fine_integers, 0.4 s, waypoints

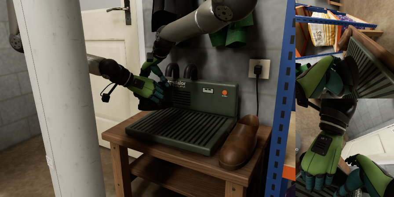R 414 29 240, 36 -2 -93, -13 99 -7, 96, tips 15 -10 124, 21 104 125, 4 105 126, -13 106 122, -28 103 103. L 369 15 179, 69 22 -69, -23 97 8, 60, tips 17 -10 124, 21 -85 125, 4 -85 125, -12 -82 121, -27 -81 109. Camera -295 -599 487, 69 66 -31, 68 -73 -6
41380,2929,23951,-2003,27665,-597,9600,1513,-1025,12365,2081,10386,12469,409,10503,12586,-1268,10556,12190,-2796,10337,10281,36921,1499,17893,-2295,23269,2057,6000,1687,-982,12447,2067,-8501,12496,366,-8462,12531,-1248,-8190,12149,-2735,-8118,10932

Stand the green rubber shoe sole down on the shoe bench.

42653,-81,30407,-1872,27673,-605,9600,1515,-1149,12346,2070,10588,12480,414,10625,12576,-1263,10632,12188,-2786,10434,10249,35922,6075,17910,-2291,23214,2066,4450,1407,-4485,11648,2004,-6373,12234,386,-7344,12310,-1187,-7715,12112,-2731,-8106,10933
